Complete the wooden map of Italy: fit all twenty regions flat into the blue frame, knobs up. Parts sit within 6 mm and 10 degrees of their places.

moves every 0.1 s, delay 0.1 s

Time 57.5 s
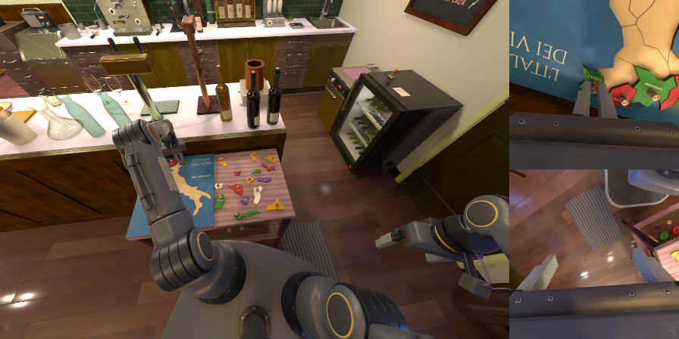C553 R600622274500600500404500528110e577540203 L399684400500600500409500459010e421583337

L502502500500502500500
L502500500500502500500
hold
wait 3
L501499499
hold
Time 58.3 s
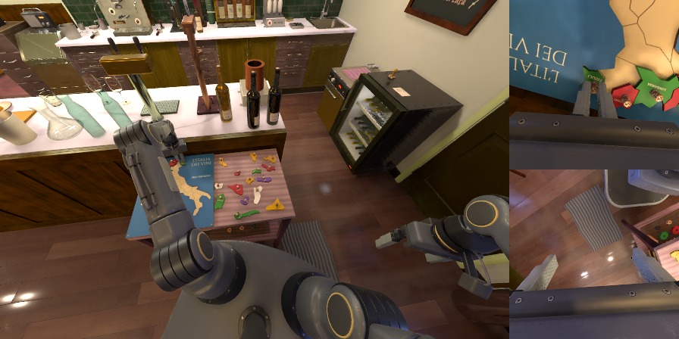C553 R600622274500600500404500528110e577540203 L400685400500600500408500461010e421584337

L501499499
hold
L501499499
L501499499500500500510
L501499499500500500509
hold
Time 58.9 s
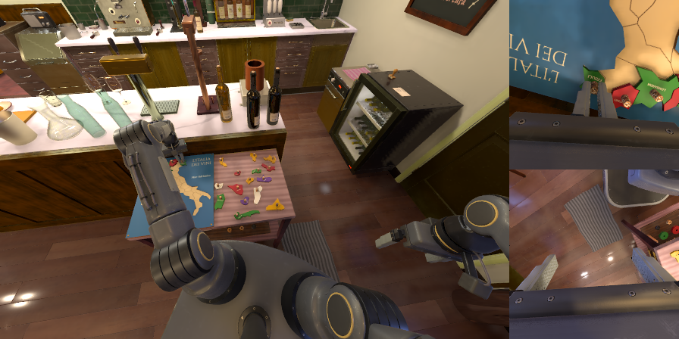C553 R600622274500600500404500528110e577540203 L400685400500600500408500461011e421584337

hold
L500498499
L500494499
L500488499
L503482499500499500500
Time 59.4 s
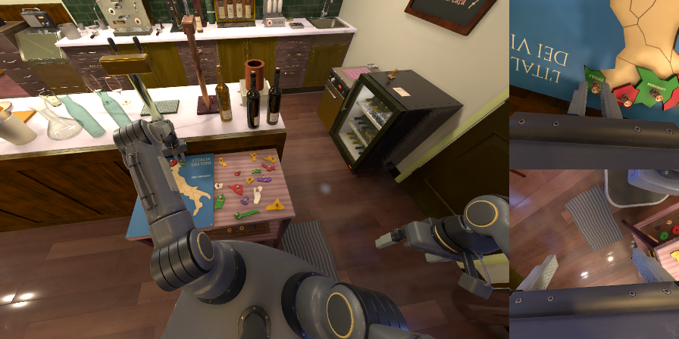C553 R600622274500600500404500528110e577540203 L400684400500600500408500461019e421583337

L509480499500497500508
L524485500500494500500
L539490502500490500500e516486501
L555496503500485500500
L564498503500482500500
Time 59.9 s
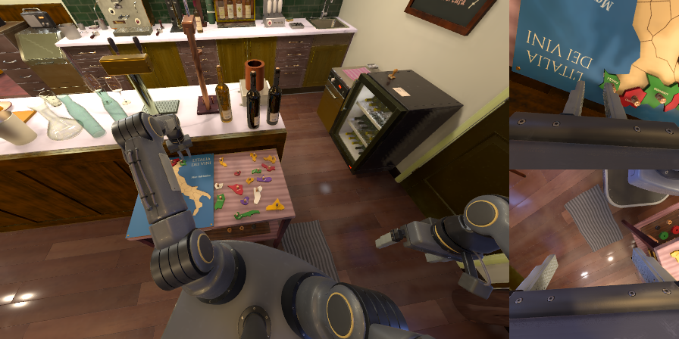C553 R600622274500600500404500528110e577540203 L412677401500600500413500451027e426577336

L568499503500481500500
L569499503500480500500
L571499503500480500500
L570499503500480499500
L570499504501480499500
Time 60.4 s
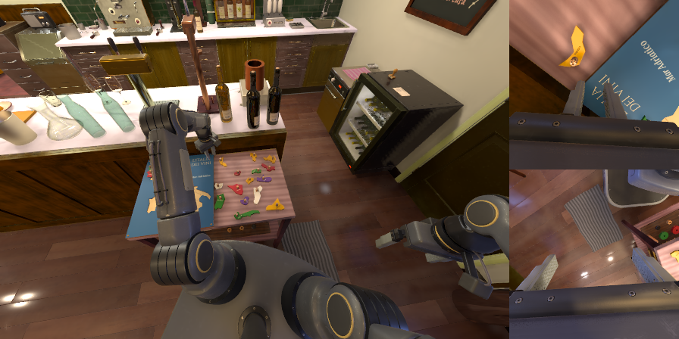C553 R600622274500600500404500528110e577540203 L446677403500600500434499425027e444571340

L569499504501480500500
L568499504500481500500
L570499503500481500500
L570499503500480500500
L570499503500480500500
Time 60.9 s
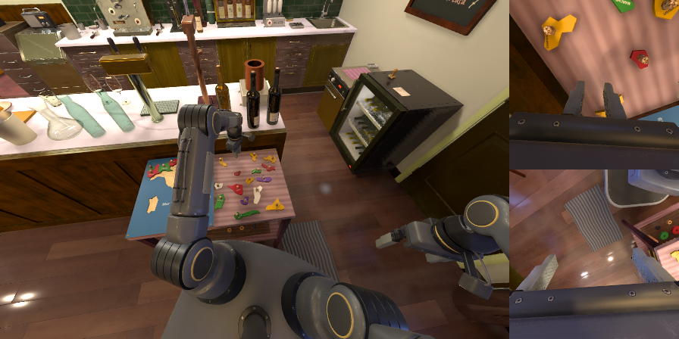C553 R600622274500600500404500528110e577540203 L481677405500600500463500407027e466573342

L569500503500480499500
L567500503501481499500
L566499503501481500500
L560500503500483500500
L545505502500487499500
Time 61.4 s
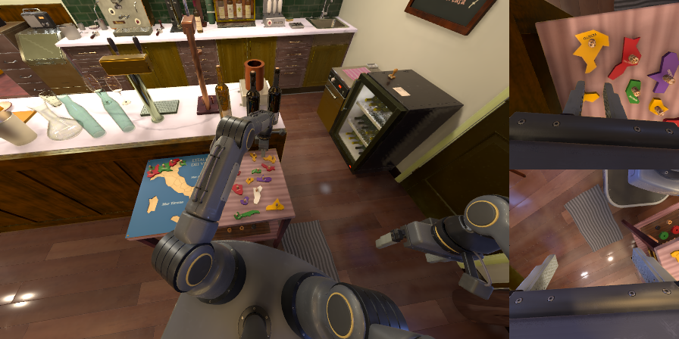C553 R599622274500600500404500528110e576540203 L516677407499600500496500400027e488582342

L530510502500491499500
L515511501
L505509500500498500500
L500505500
hold
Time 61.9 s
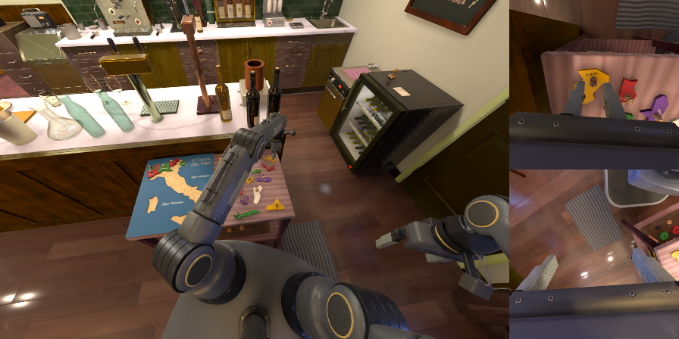C553 R599622274500600500404500528110e576540203 L527681408500600500508500400027e496594342

hold
L499499499
hold
L499502499
L498505499
L498508499
L499510500
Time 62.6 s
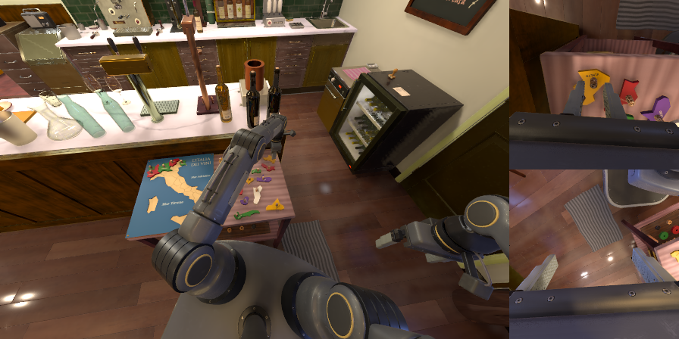C553 R599622274500600500404500528110e576540203 L527683408500600500508500400027e496595342

L499509500
L499507499
hold
L499501499
hold
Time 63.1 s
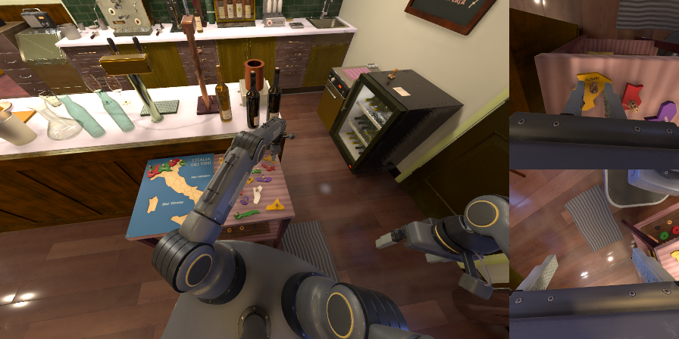C553 R599622274500600500404500528110e576540203 L527687408500600500508500400027e496598343

L499499500501500500480
hold
hold
hold
hold
hold
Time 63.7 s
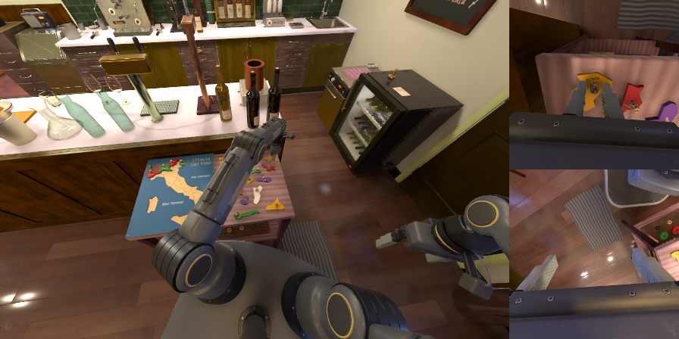C553 R599622274500600500404500528110e576540203 L527687408500600501508501400015e496597342

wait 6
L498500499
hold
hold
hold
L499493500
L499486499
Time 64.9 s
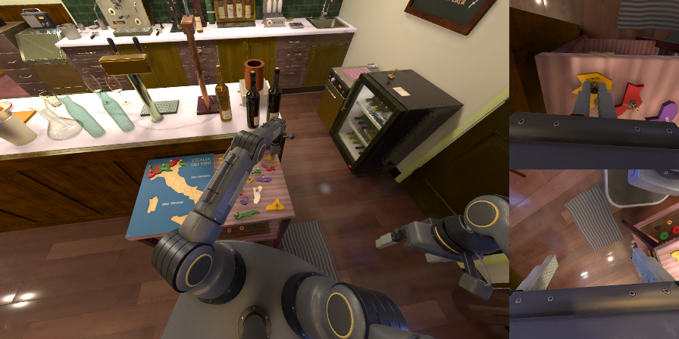C553 R599622274500600500404500528110e576540203 L527687408500600500508500400010e496597342

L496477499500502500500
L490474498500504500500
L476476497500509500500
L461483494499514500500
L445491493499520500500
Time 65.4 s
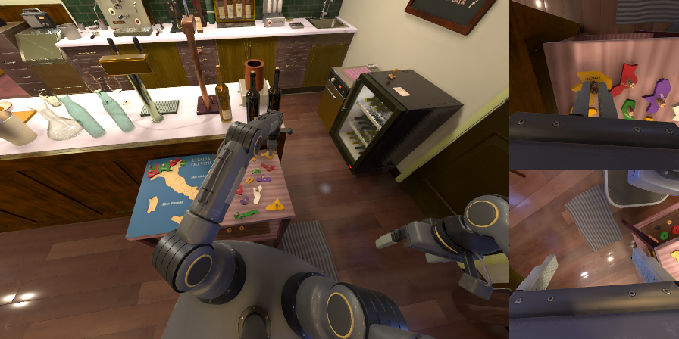C553 R599622274500600500404500528110e576540203 L520676407500600501499501400011e493587341

L436497492500523500500e457470502
L431500491500525500500
L428499491500526500500
L429499491499527500500
L429499491500527500500
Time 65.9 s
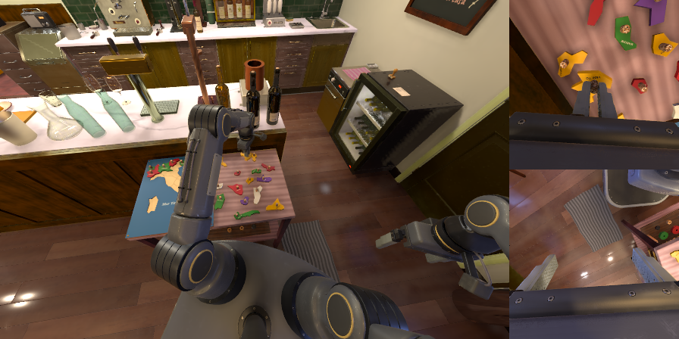C553 R599622274500600500404500528110e576540203 L488675403500600500458500409010e473572341

L429499490500527500500
L429499490500527500500
L430500491500526501500
L428500491500526501500
L429499491500527500500
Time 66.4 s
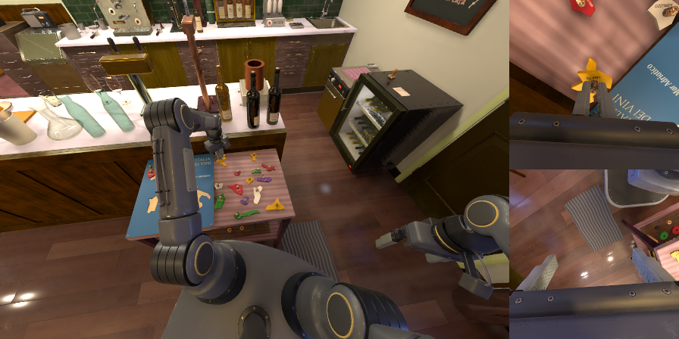C553 R600622274500600500404500528110e577540203 L452675399500600500422500438010e449567338

L429499491500527500500
L430499491500527500500
L430499491500526501500
L432499491500526501500
L433499491500525500500
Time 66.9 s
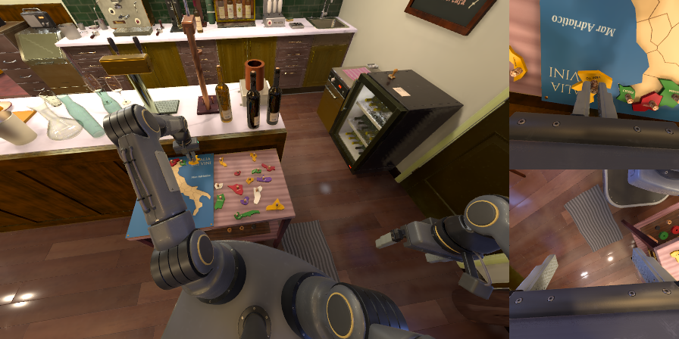C553 R600622274500600500404500528110e577540203 L416675394500600500402500480010e428569333

L441500492500522500500
L452502493500519500500
L470508496500513501500
L485514497500506501500
L495515499501502500500
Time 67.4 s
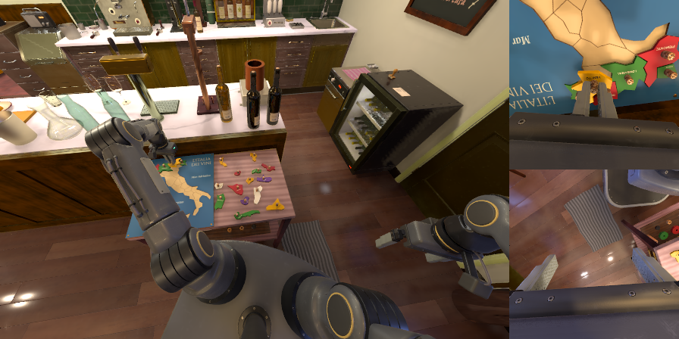C553 R600622274500600500404500528110e577540203 L392678391500600500401500512010e414576329

L499512499
hold
hold
L501500499
hold
hold
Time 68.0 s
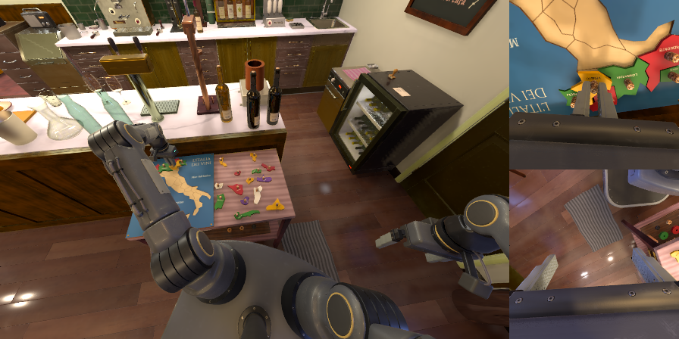C553 R600622274500600500404500528110e577540203 L391682391500600501401500512010e413579330

L501499500501500500500
L501498500503500500500
L500498500505498499500
L499498499505495499500
L500498498503493499500
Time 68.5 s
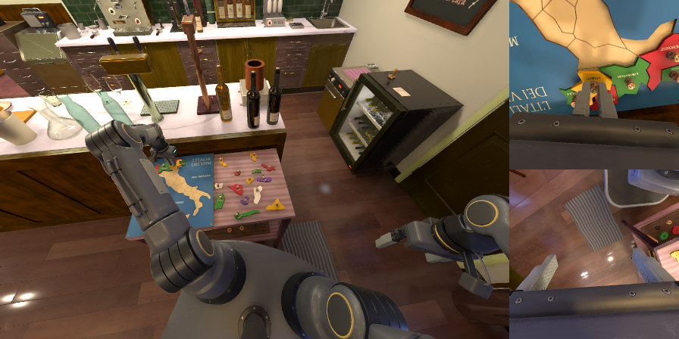C553 R600622274500600500404500528110e577540203 L391682391501600504401500511010e413578329

L500498498501493500500
hold
L500499499
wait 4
L501499499
hold
hold
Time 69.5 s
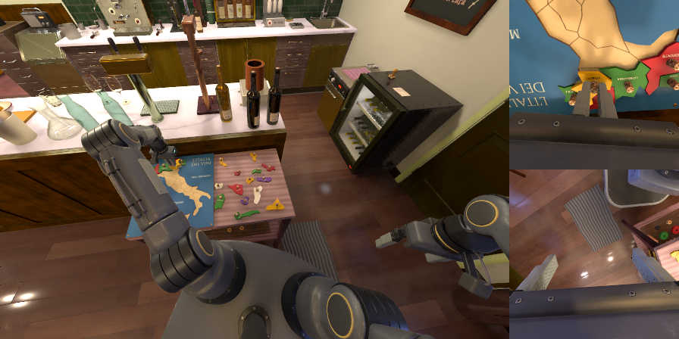C553 R600622274500600500404500528110e577540203 L391682391501600507400501503010e413576328

hold
L501499499
L501500499
L501502499500499500500
L500503499
L500504499
L500504499
L500498499
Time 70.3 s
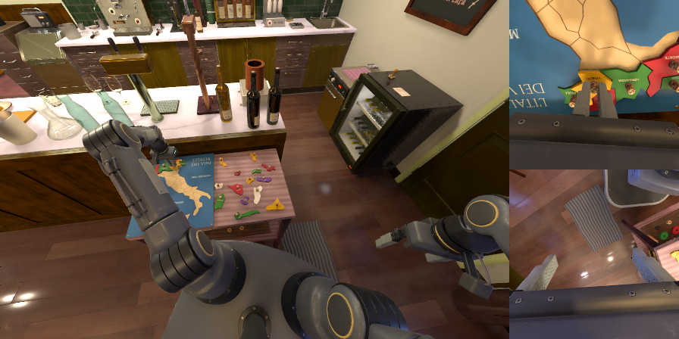C553 R600622274500600500404500528110e577540203 L391683391501600507400501502010e412577328

hold
L501497500
hold
hold
hold
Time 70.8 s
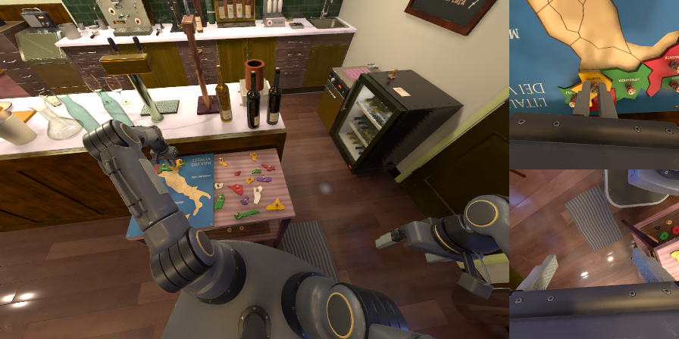C553 R600622274500600500404500528110e577540203 L392683391501600507400500502010e413577328

L500498499
hold
L500498500500499500500
L500498501500498500500
hold
L500499499
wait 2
L500499498498500500500
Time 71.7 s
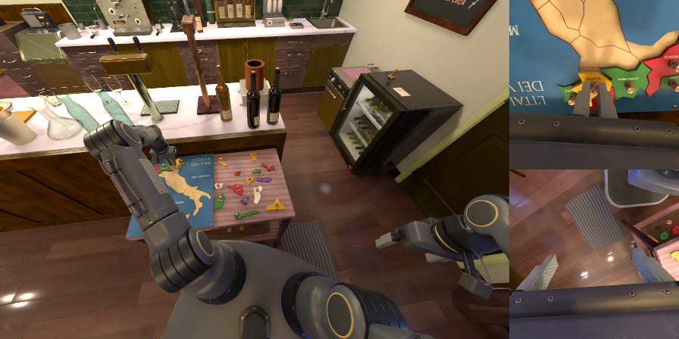C553 R600622274500600500404500528110e577540203 L391682392501600506400500501010e413577329

L500499498495500500500
L501500498494500501500
L500499498496500501500
L499500498
L499501499
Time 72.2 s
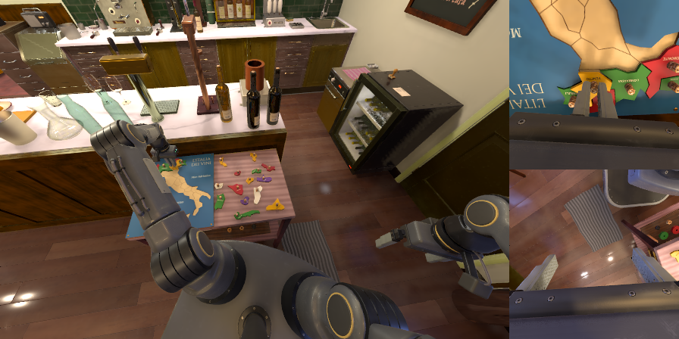C553 R600622274500600500404500528110e577540203 L391683391500600500400500500010e414579331

L500503499
L500499499
hold
hold
L501498499
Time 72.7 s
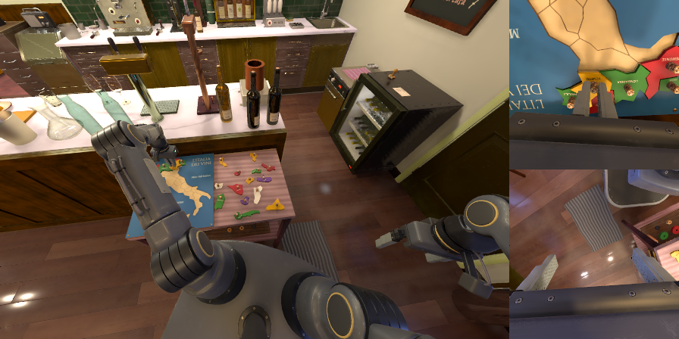C553 R600622274500600500404500528110e577540203 L391683391500600500400500500010e414579331

hold
hold
L500500499
hold
L500500499
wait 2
L501500499
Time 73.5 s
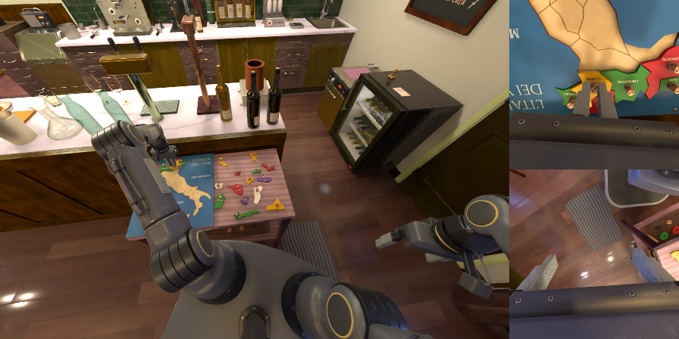C553 R600622274500600500404500528110e577540203 L391683391500600500400500500010e414580331

L500503499498500499500
L501504499
L501503500
L502501500500499500500
hold
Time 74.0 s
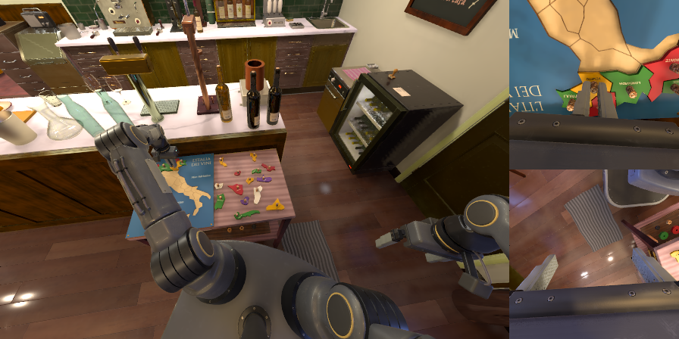C553 R600622274500600500404500528110e577540203 L391685391501600498400501500010e414582332

hold
L500499499500500500510
L500499499500500500509
hold
hold
hold
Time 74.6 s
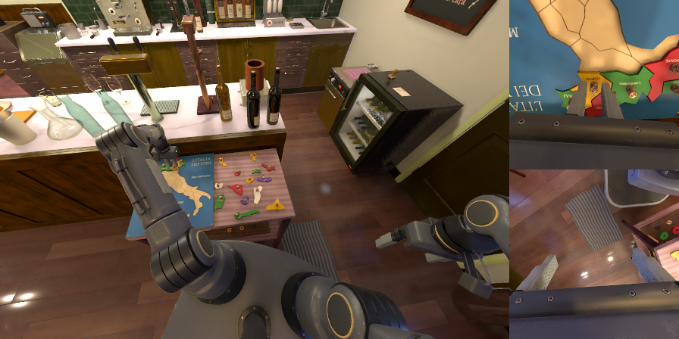C553 R600622274500600500404500528110e577540203 L391685391500600498400500500020e414582332

L501494499
L501489499
L504483500500499500500
L508481501500497500508
L520484504501493500500
L533491506501489500500
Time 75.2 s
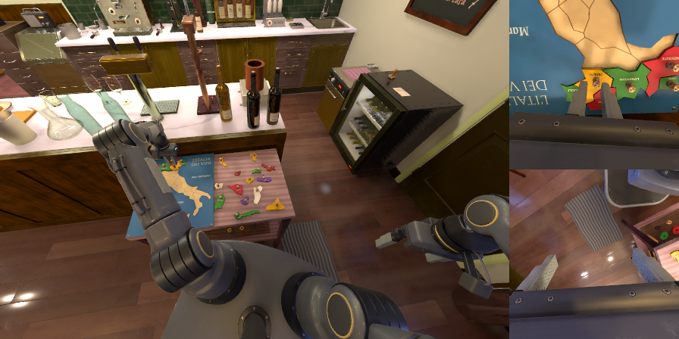C553 R600622274500600500404500528110e577540203 L393679392501600498400500498019e416578331

L548496509501484500500
L556498511500480500500
L561499512500478500500
L561499512500478500500
L561499512500478500500
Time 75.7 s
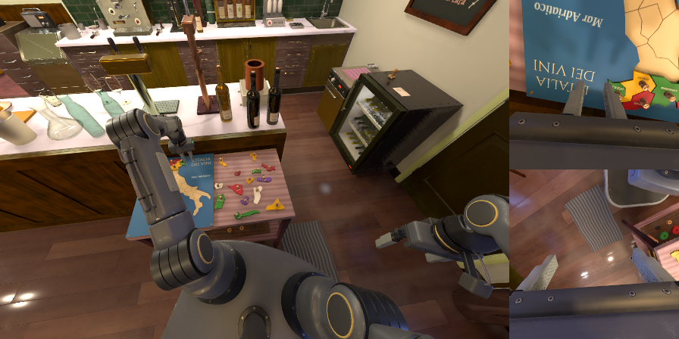C553 R600622274500600500404500528110e577540203 L416677397501600499405500470027e427573335

L560499512501478500500
L557499511501479501500
L552500510500481500500
L541504509500485500500
L526510505500490500500
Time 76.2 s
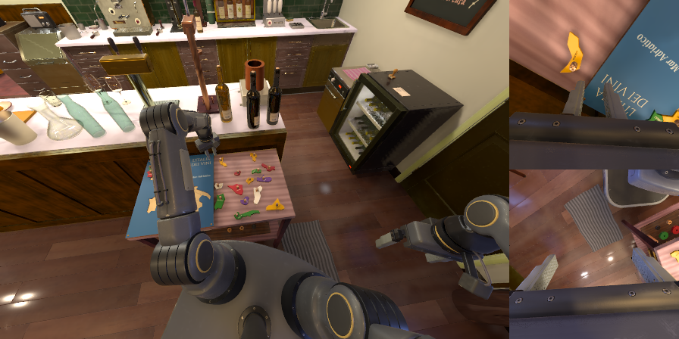C553 R600622274500600500404500528110e577540203 L446677403500600499422500437027e445572341

L513511502
L505509500
L500505500501500500500
hold
hold
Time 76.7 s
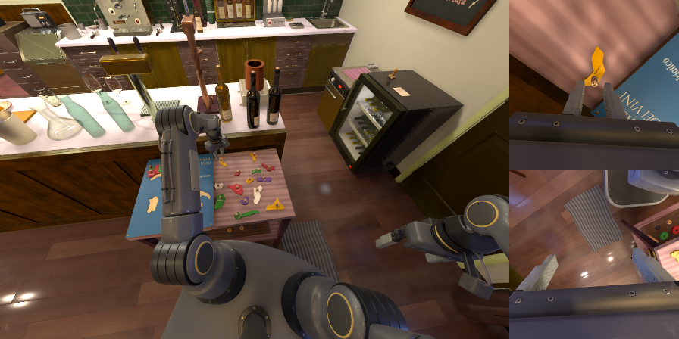C553 R600622274500600500404500528110e577540203 L453682405500600500428500430027e450575343

hold
L500501499
L500505499
L500508499
L499509499
L499508499
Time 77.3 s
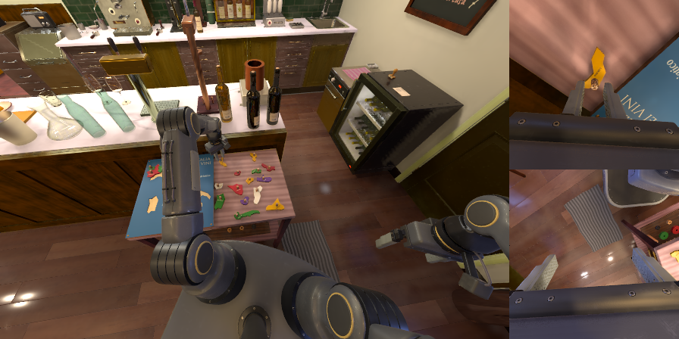C553 R600622274500600500404500528110e577540203 L453684405500600500428500430027e450576344

L500507499
hold
L500501499
hold
L500499499500500500479
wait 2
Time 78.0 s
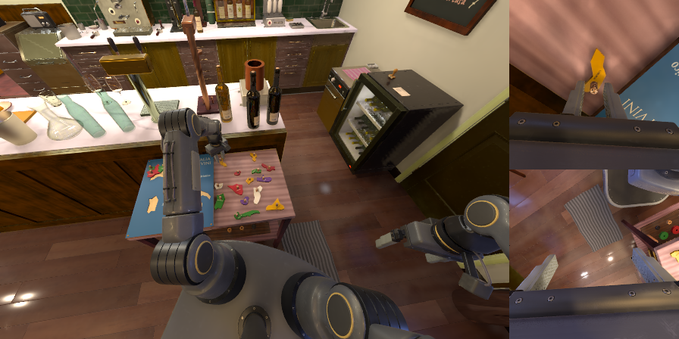C553 R600622274500600500404500528110e577540203 L453687405500600500428500430027e450578344

hold
hold
hold
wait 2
L500493499
L499486499
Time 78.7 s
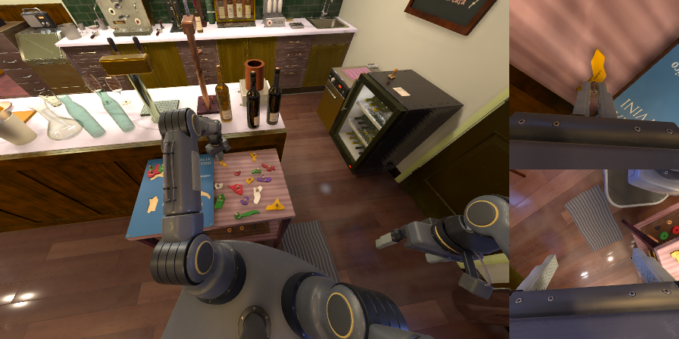C553 R600622274500600500404500528110e577540203 L453687405500600500428500430010e450578344

L497478499500501500500
L492474497500504500500
L480477493500512500500
L467483488500520500500
L453492484500528500500
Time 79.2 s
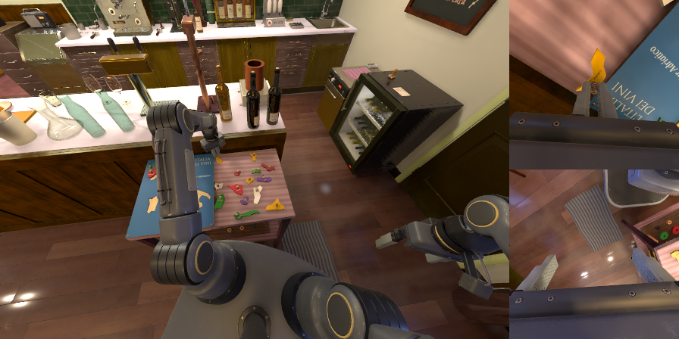C553 R599622274500600500404500528110e576540203 L448676403500600500421500439010e447571341

L446496482500533500500
L441499480500536500500
L440499480500536500500
L439500480500536500500
L440499480500537500500
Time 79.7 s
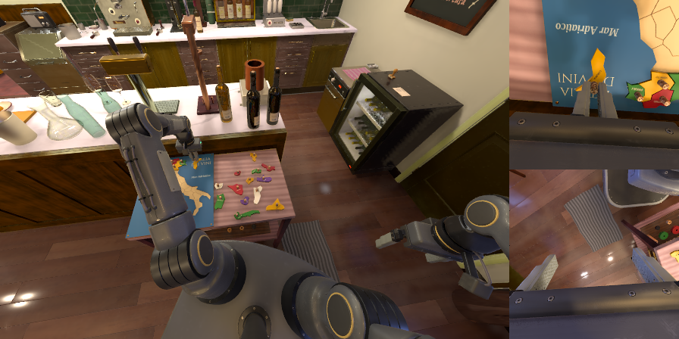C553 R600622274500600500404500528110e577540203 L420675394500600500400500492010e429568333

L440499480500537501500
L442499481500536501500
L441499480500537500500
L444500481500535500500
L450500483500531500500
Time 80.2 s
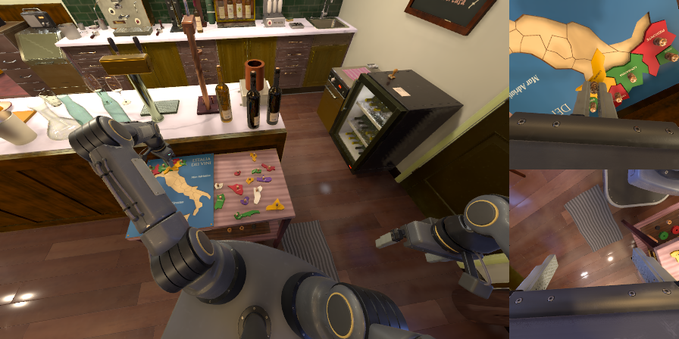C553 R600622274500600500404500528110e577540203 L390675384500600500416501554010e412571324

L459502485500526501500
L475508491501516501500
L488514495500509500500
L496515498
L499511499500501500500e495509500
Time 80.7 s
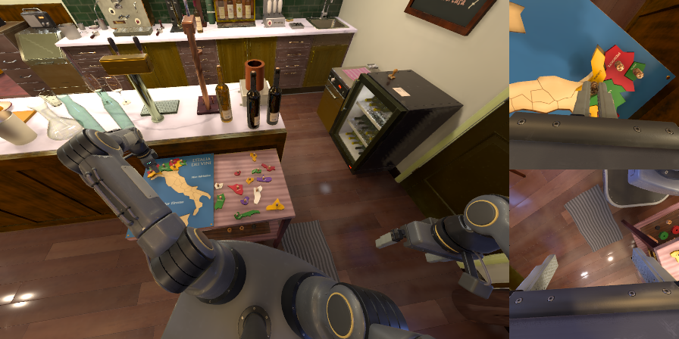C553 R600622274500600500404500528110e577540203 L375679379500600499438501578010e403577320

L500506499
hold
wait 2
L501499500
L501500500
L501502500
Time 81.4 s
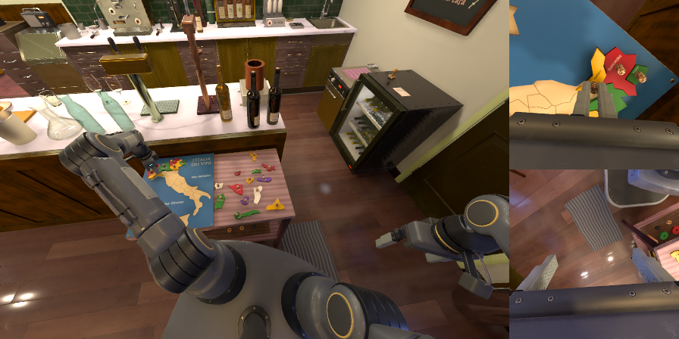C553 R600622274500600500404500528110e577540203 L375682379500600500438500578010e402580320

L501503499
L501504500
L500504500
L500503499
L499502498
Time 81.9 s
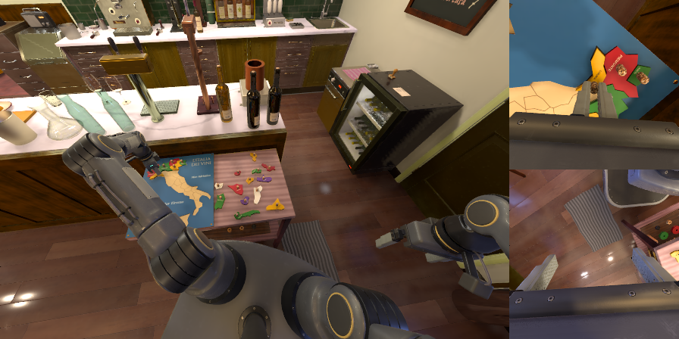C553 R600622274500600500404500528110e577540203 L375684380500600500438500578010e402581321

L500501497
hold
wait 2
L500498499500500500510
L500498499500500500509
hold
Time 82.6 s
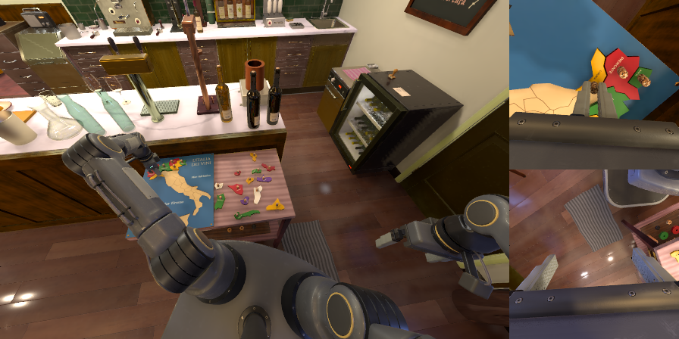C553 R600622274500600500404500528110e577540203 L375685379500600500438500578010e402582321

hold
L500497499
L501492499
L503486499500499500500
L506480499500498500500
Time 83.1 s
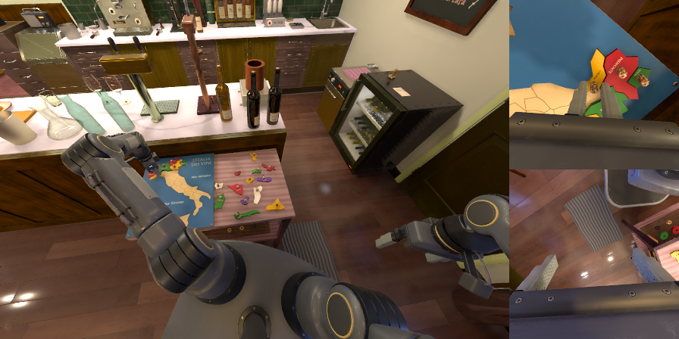C553 R600622274500600500404500528110e577540203 L374684379500600500438500578019e402581320

L516482497500494500508
L531487494501489500500
L548494490500483500500
L562496488500478500500
L569498487500475500500
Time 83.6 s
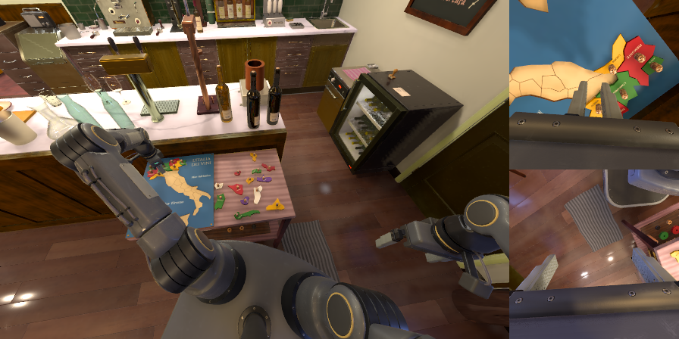C553 R600622274500600500404500528110e577540203 L386677377500600500427500568019e407570319

L572499487500474500500
L572499486500473500500
L570499487500473500500
L572499486500473499500
L571499486500474499500
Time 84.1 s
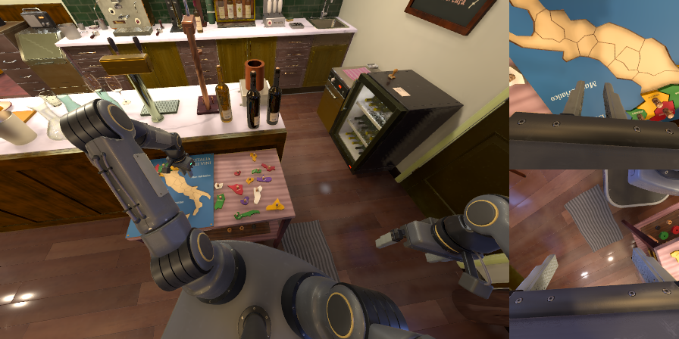C553 R600622274500600500404500528110e577540203 L422677371499600500404499529027e424557321

L570499486499474499500
L572499487499473500500
L571500487500473500500
L572499487500473500500
L571499486500473499500
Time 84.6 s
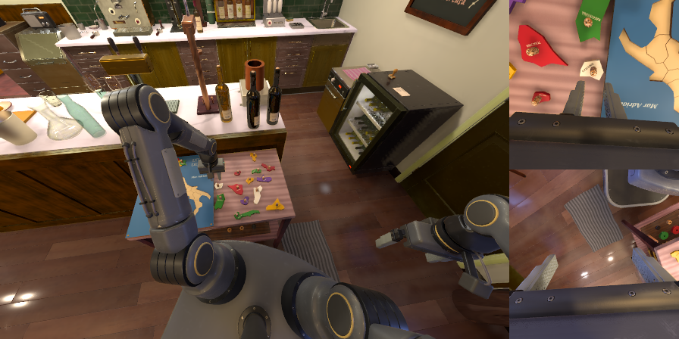C553 R600622274500600500404500528110e577540203 L458677365500600500401500483027e446552325

L571499487500474499500
L569500487500474500500e551500497
L565500488500476500500
L555503489500479500500
L540507492500485499500
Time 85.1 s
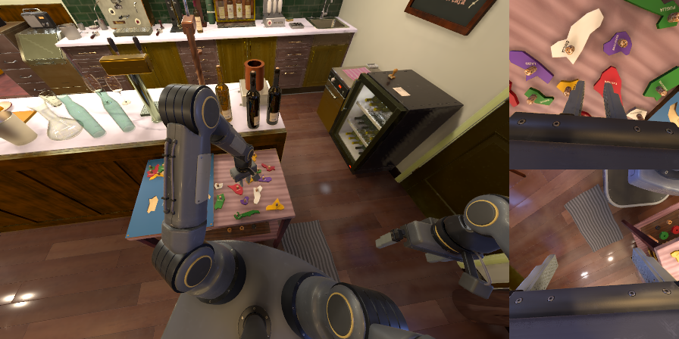C553 R600622274500600500404500528110e576540203 L493677358499600500419499442027e472551324

L523510495500491499500
L510510498
L502507499
L499503499
hold
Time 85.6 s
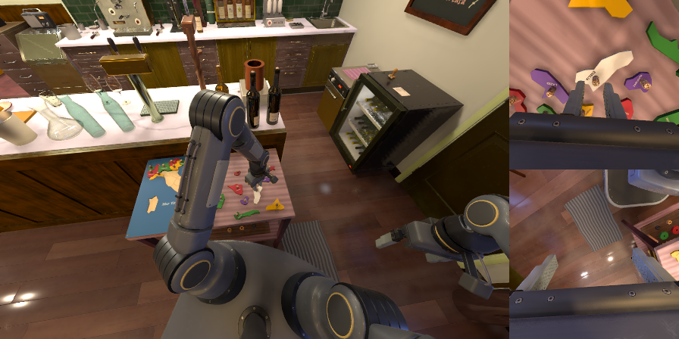C553 R599622274500600500404500528110e576540203 L505681356500600500429500430027e483554324

hold
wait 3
L498500500
hold
hold
hold
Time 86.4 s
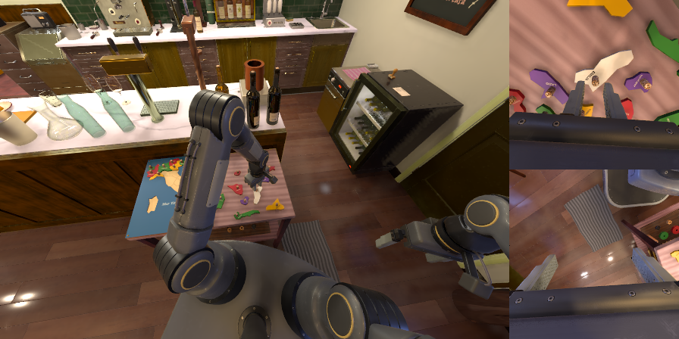C553 R599622274500600500404500528110e576540203 L504682356500600500428500430027e483555325

L499502499
L499506499
L499509499
L500510499
L500509499501499500500
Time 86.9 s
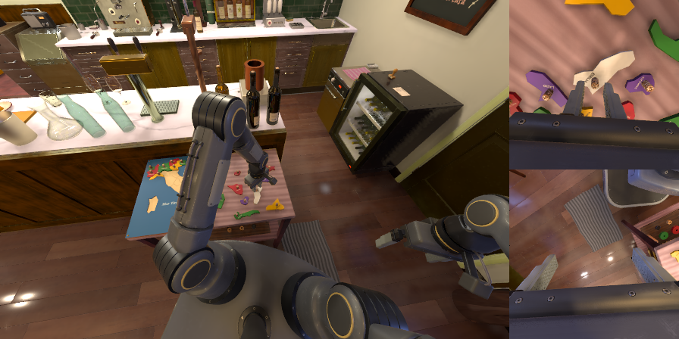C553 R600622274500600500404500528110e576540203 L504684356500600500428500430027e484556326

L499507499
L499503499500500500500
hold
hold
L499500500500500500479
hold
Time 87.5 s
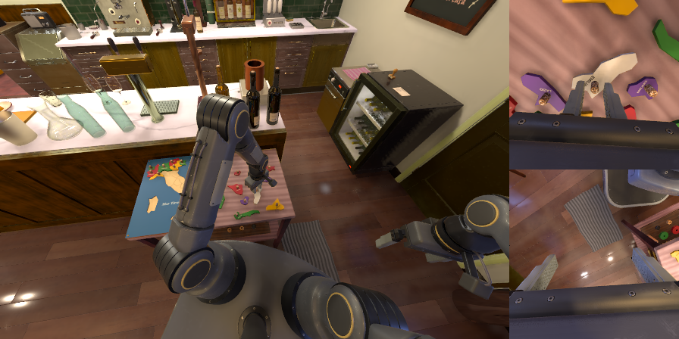C553 R599622274500600500404500528110e576540203 L504687356500600500429500430027e485558327

hold
hold
hold
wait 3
L500493499
L499486499
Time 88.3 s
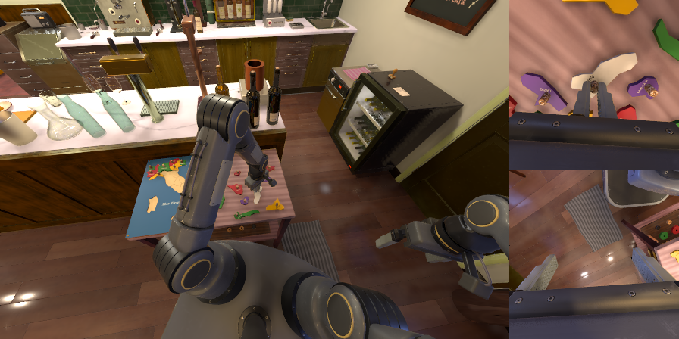C553 R599622274500600500404500528110e576540203 L504687356500600500429500430010e485558327

L496477500500501500500
L491473502500503500500
L478477505500509500500
L464483508500514500500
L449492511500519500500
